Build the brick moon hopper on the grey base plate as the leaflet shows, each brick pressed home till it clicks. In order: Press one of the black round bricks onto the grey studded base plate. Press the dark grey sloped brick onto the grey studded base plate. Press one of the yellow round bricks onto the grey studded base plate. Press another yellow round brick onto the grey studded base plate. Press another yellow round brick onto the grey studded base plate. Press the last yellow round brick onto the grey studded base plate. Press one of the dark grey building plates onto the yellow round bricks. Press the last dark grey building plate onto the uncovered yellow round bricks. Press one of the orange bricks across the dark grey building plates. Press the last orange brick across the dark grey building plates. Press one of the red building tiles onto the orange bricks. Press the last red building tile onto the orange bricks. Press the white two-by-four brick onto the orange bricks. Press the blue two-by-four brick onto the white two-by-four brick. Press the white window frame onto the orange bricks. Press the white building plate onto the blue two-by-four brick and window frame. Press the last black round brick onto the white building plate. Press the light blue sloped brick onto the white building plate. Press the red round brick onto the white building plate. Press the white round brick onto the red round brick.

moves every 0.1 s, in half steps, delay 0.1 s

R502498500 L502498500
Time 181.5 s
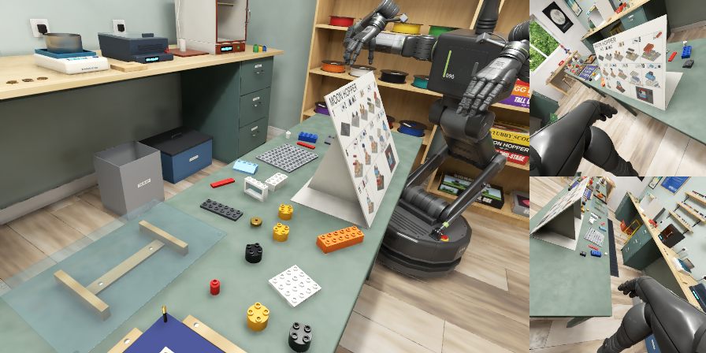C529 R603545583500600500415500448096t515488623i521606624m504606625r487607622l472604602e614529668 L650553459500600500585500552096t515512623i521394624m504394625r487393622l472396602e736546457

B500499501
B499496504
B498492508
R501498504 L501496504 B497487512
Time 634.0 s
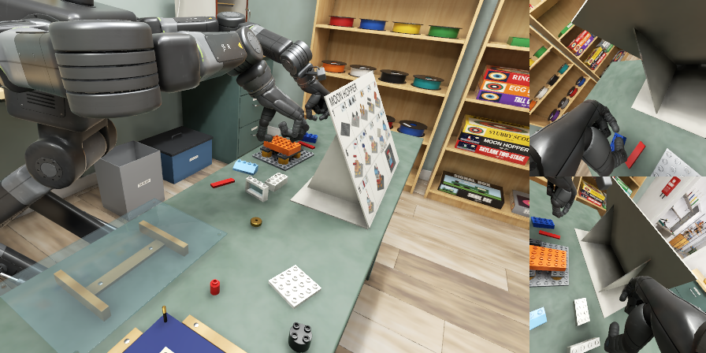C529 R515570413501600499598499518024t517519606i516574608m506543574r490540566l478539559e458520333 L549581491500600500410500457001t517466607i518443608m506457574r490460566l478461559e470520534

L483500505500568500500t501497500i501505500
L483500505500568500500t500497499e468508547
L483502505500568500500t500497499
L485500505498566500500t500496500
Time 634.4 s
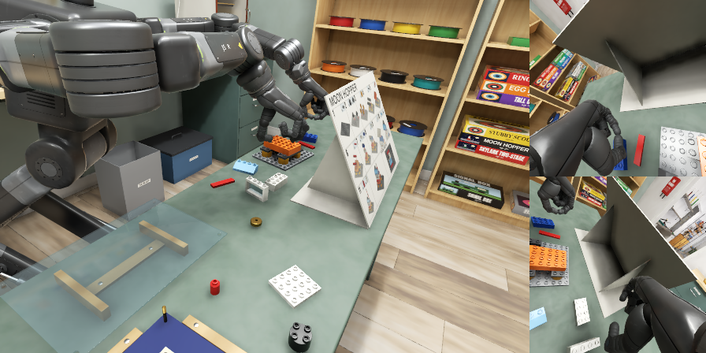C529 R515570413501600499598500518024t517519606i516574608m506543574r490540566l478539559e458520333 L546581493500600500400500504000t517463606i519449608m506457574r490460566l478461559e464522545

L485502503498560500500t500496500
L487514504500548500500t500495500
L490528500500532498500t500499499i500503498m500500499
L492548500500516500500t500498498m500500497r500500497l500500498
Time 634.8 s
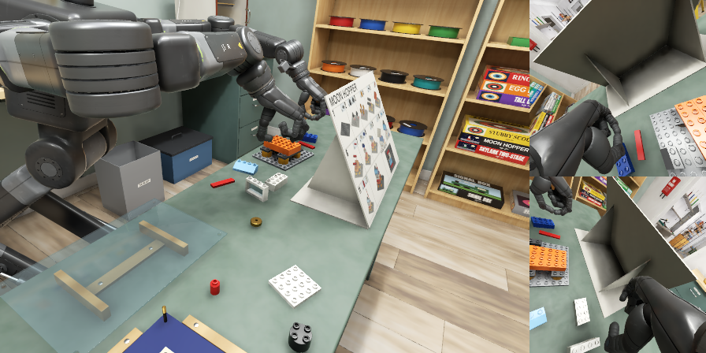C529 R515570413501600499598499518024t517519606i516574608m506543574r490540566l478539559e458520333 L544582494500600500409500541000t517459607i519448609m506457574r490460566l478461559e459524551

L494558499500506500500t501498498l501500497
L495550497m500500497r500500497e508524491
L496532497t501498499m500500497r500499498l500499498e508514491
L496512497r500499498
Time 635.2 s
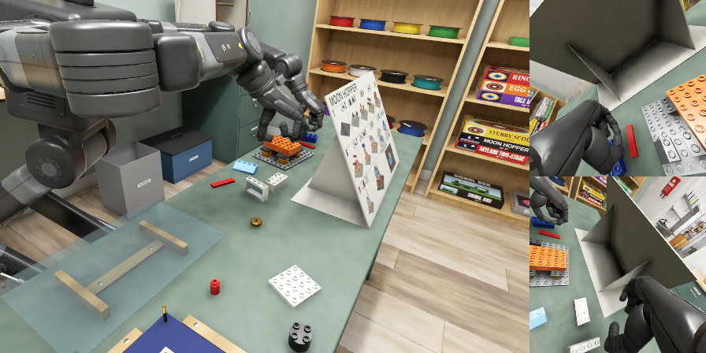C529 R515570413501600499598500518024t517519606i516574608m506543574r490540566l478539559e458520333 L544592494500600500411500545000t517460606i519449608m507456571r490460563l479461556e459529551

Lm500500498r500499498
hold
Ll501500499
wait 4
Li500502498
Lt500499498
Lt500499499
hold
L496502497
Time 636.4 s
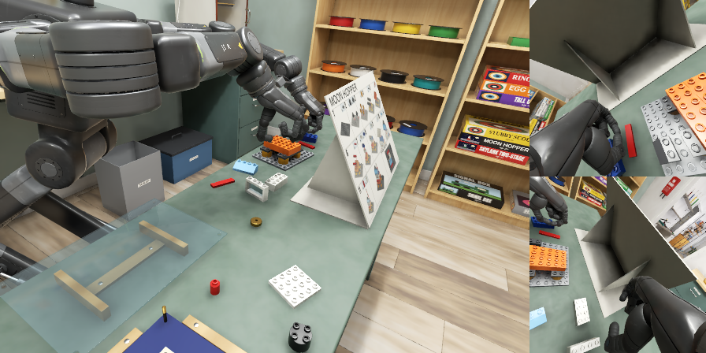C529 R515570413501600499598500518024t517519606i516574608m506543574r490540566l478539559e458520333 L544593494500600500411500545000t517461606i519449607m507456568r490459561l479460555e460529551

L498514498
L498528498
L496540497
L496542497i500501499
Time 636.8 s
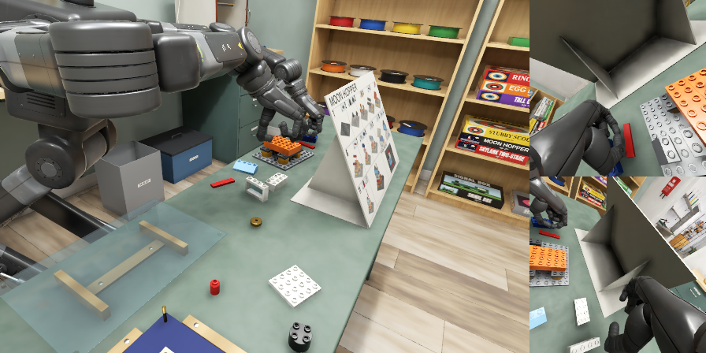C529 R515570413501600499598500518024t517519606i516574608m506543574r490540566l478539559e458520333 L544597494500600500411500545000t517461606i519449607m507456568r490459561l479460555e460530550

L496538497
L495530497
L495522497
L496518497
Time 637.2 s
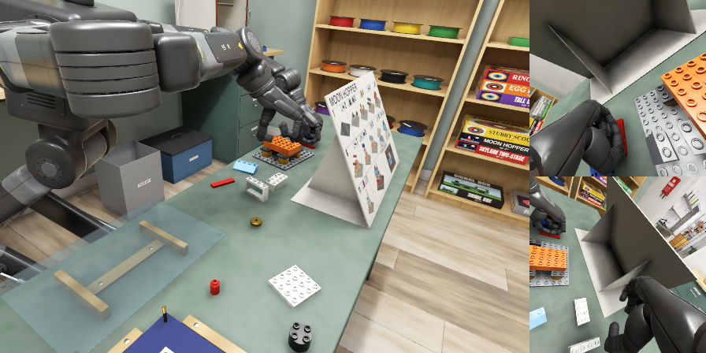C529 R515570413501600499598500518024t517519606i516574608m506543574r490540566l478539559e458520333 L544604494500600500411500545000t517461606i519449607m507456568r490459561l479460555e460534550

L503512495
L510510490t501497498i501502499m500500499r500500499
L523510484t501496499i501502500m500499498r500499498l500499499
L533510480m500500497l500499498
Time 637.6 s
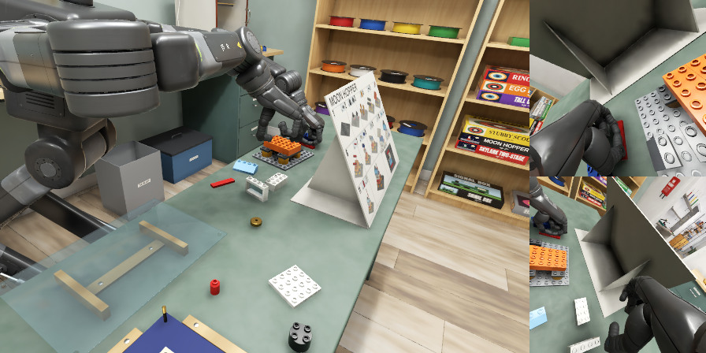C529 R515570413501600499598499518024t517519606i516574608m506543574r490540566l478539559e458520333 L546604493501600499411501545000t518461605i520450606m507456568r490459560l479460555e461535548

L528510481i500502500m500499498r499499498
L519510487502502500500i499503500m500500498
L505510493l500500499
L499508496i500503499r500500499e509504485
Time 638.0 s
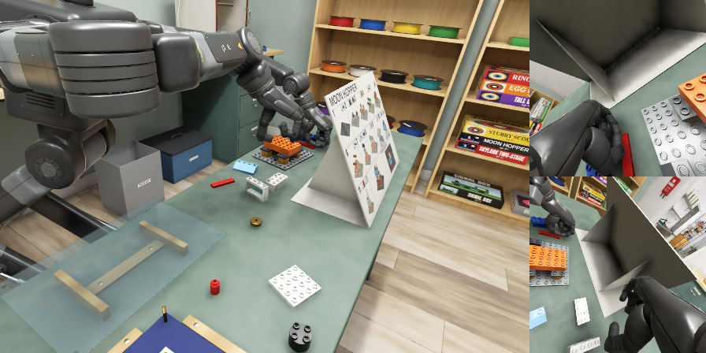C529 R515570413501600499598500518024t517519606i516574608m506543574r490540566l478539559e458520333 L552604490501600500411501545000t517461605i519450607m507456565r490458558l479459553e466536543

L495498497
L495484497
L495468497t501500500i500498500m500500502r500500502l501500502
L496456497t500507502i499489501r500500504l501502503
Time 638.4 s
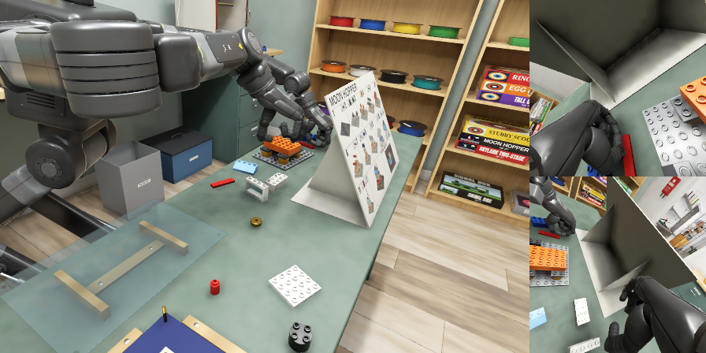C529 R515571413500600499598500518024t517519606i516574608m506543574r490540566l478539559e458520333 L553603490500600500411500545000t517461606i519450607m507456565r490458557l478459552e466535542

L495468497t500510499i498484501m500500506r500503505l500501504
Lt499512500i498486500m500500504r500502506
Lt500508500m499500506l500500502
Lm499500505r500500502l500500502
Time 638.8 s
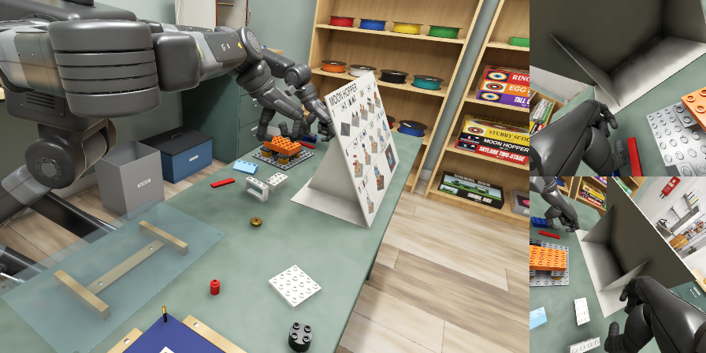C529 R515570413501600499598499518024t517519606i516574608m506543574r490540566l478539559e457520333 L552598490500600500411500546011t517471606i517434608m507456570r490460564l478460556e466532543

Lr500499501
L496496497l500500502
L496490497r500500501
L496474497500494500500
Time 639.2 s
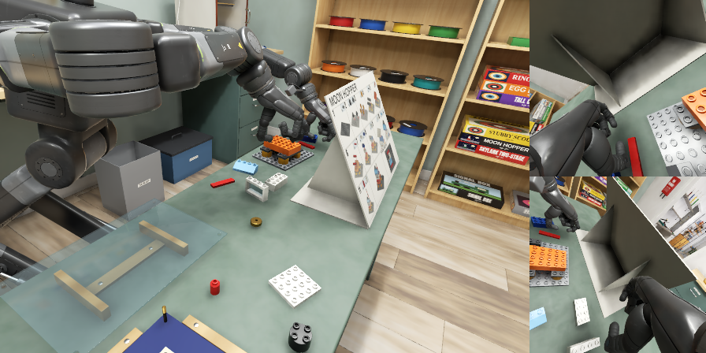C529 R515570413501600499598500518024t517519606i516574608m506543574r490540566l478539559e457520333 L553597490500600500411500545015t518474607i517432608m506456574r490460566l478460559e466532543

L494456499500486500500l501501501
L494450499500472500500
L495460497500456500500e506474491
L495478495502444500500e512476480
